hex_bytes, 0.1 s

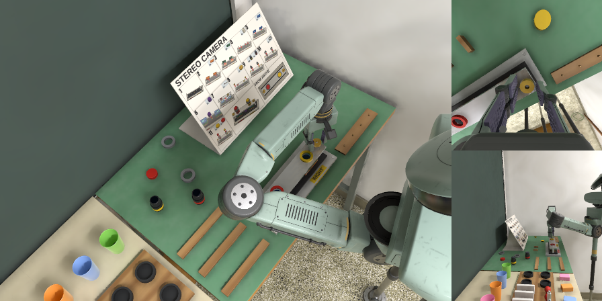R 152 1093 716, 0 100 0, 95 0 31, 35. Base. Camera 2007, -10 84 54, 99 11 0

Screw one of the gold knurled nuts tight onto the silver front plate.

7FD8008068027FF53EB4C800800800
